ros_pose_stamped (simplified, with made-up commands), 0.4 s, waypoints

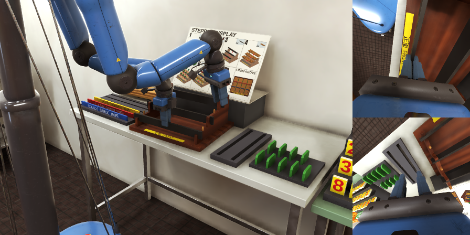R 515 -282 212, 24 -1 -97, 2 100 0, 30. L 404 -78 72, 7 3 -100, 91 40 8, 7. Base. Camera -241 -1192 636, 49 78 -39, 85 -53 0
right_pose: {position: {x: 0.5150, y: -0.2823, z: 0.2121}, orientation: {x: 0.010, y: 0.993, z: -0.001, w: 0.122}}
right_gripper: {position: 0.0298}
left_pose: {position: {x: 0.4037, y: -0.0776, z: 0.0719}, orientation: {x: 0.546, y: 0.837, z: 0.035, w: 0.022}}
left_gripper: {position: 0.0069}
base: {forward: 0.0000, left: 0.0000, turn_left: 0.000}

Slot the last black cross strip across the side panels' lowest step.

right_pose: {position: {x: 0.5141, y: -0.2823, z: 0.2126}, orientation: {x: 0.010, y: 0.992, z: -0.002, w: 0.122}}
left_pose: {position: {x: 0.4022, y: -0.0783, z: 0.0683}, orientation: {x: 0.546, y: 0.837, z: 0.032, w: 0.020}}
left_gripper: {position: 0.0000}
base: {forward: 0.0001, left: 0.0000, turn_left: 0.000}
